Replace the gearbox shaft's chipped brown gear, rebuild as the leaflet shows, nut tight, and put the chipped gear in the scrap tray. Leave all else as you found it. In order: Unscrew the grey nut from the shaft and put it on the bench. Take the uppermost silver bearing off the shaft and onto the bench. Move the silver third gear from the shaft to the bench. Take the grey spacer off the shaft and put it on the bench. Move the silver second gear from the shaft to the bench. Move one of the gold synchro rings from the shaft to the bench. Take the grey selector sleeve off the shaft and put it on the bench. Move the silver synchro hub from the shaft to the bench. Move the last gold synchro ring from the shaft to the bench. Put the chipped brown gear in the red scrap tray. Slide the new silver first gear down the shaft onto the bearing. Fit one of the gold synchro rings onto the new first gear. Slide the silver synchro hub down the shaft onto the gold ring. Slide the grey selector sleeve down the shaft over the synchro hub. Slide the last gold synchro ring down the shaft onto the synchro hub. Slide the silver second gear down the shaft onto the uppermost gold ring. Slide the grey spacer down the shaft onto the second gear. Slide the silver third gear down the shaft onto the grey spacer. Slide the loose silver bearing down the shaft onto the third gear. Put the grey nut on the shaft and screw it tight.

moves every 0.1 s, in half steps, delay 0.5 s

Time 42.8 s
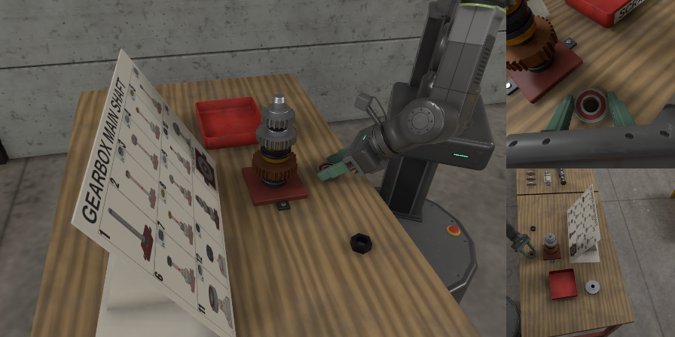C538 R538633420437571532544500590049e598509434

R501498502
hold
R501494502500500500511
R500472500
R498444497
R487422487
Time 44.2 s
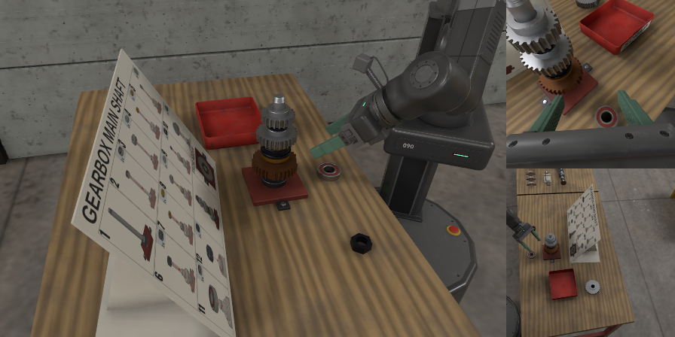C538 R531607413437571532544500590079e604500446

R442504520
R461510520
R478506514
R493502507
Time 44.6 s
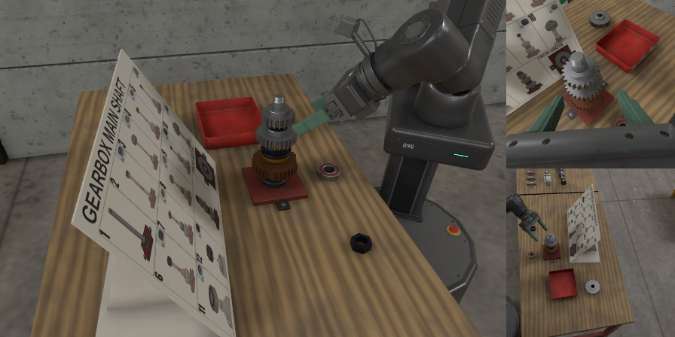C538 R519592407437571532544499590079e602500448

R499500503
hold
R501498502498500501460
R501498502498500501460
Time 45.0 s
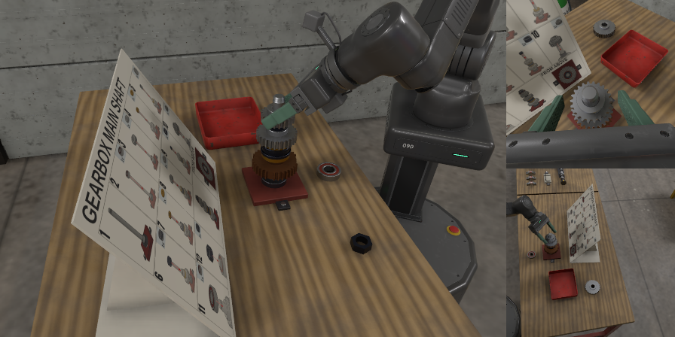C538 R510594410437571532544499590079e597501448

R502498503500500500460
hold
R501498502500500500460
R501498502500500500490
R503498501500500500490
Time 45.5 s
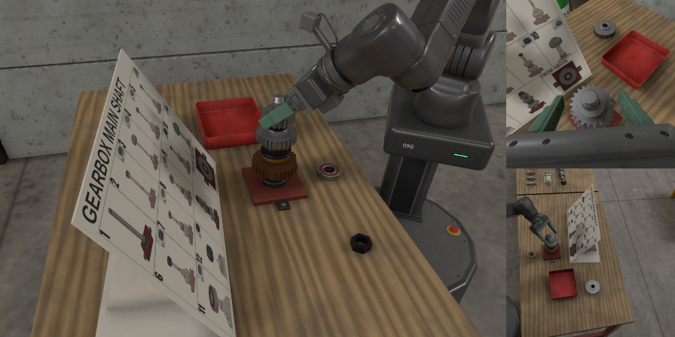C538 R509594410437571531544500590079e597501448

R503498501500500500490
hold
hold
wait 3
R501472502
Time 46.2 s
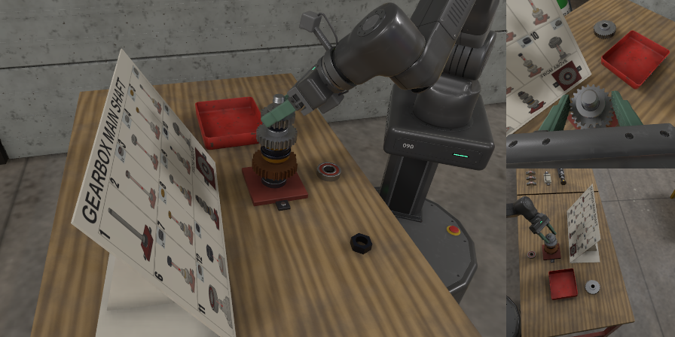C538 R509594411437571531544500590060e597501448

R501444502
R503424501
R505422497
R514436477
R524460452
R534492429501500502500
R539520419
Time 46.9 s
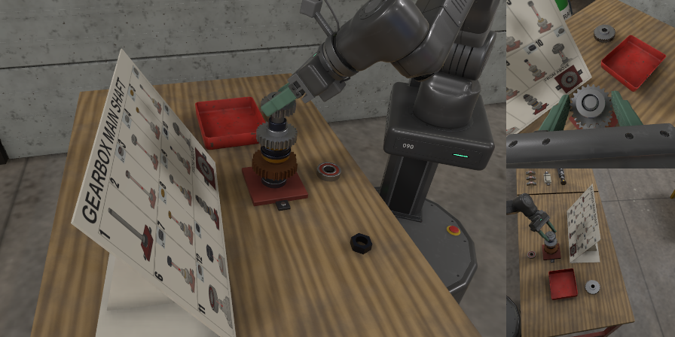C538 R509584410437571531544500590060e599499452

R539542419
R535552424
R533558428
R534560429
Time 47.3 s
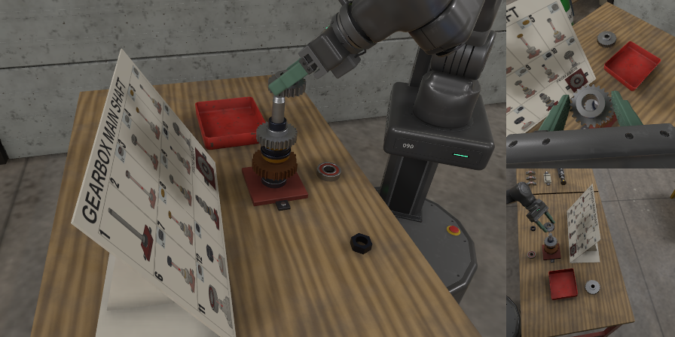C538 R514576401437571531544500590060e602500449

R535562431
R535562431
R534562429
R534562429
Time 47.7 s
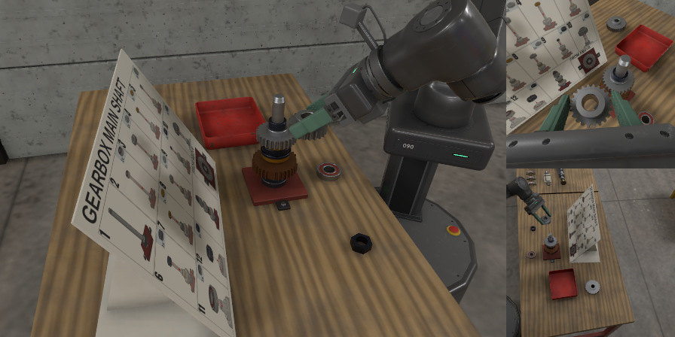C538 R521587383437571532544500590060e602508435

R532562431
R532564433
R527574445
R519580462
